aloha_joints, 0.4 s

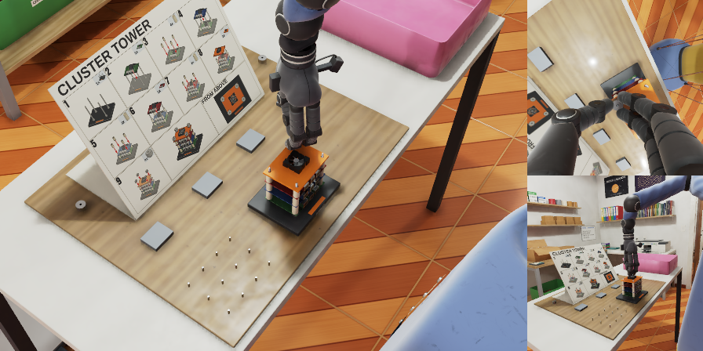R joints 125 29 -116 125 -65 23 19, 594 -76 135, -4 2 -100, -96 26 4, 5, tips 0 -14 177, 15 13 179, -15 13 180. Torso joints 554. Camera -79 463 1088, 51 -35 -78, -57 -82 0
[2.183, 0.502, -2.024, 2.182, -1.137, 0.393, 0.332, 0.03, 0.000, -0.014, 0.177, 0.015, 0.013, 0.179, -0.015, 0.013, 0.180, 0.554]

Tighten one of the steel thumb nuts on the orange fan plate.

[2.163, 0.527, -1.998, 2.197, -1.150, 0.371, 0.861, 0.00, 0.000, 0.001, 0.170, 0.015, 0.002, 0.175, -0.015, 0.003, 0.176, 0.555]
